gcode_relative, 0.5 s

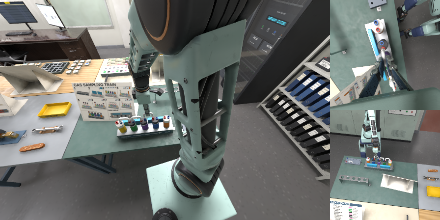R 390 106 241, 0 0 -100, -99 15 0, 9. Base. Head -16 52. Camera -8 114 753, 59 -17 -79, -28 -96 0

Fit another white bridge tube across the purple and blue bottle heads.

G91 G1 X-1.0 Y-1.9 Z-10.1 A0.0 B0.0 C0.0 S0.5
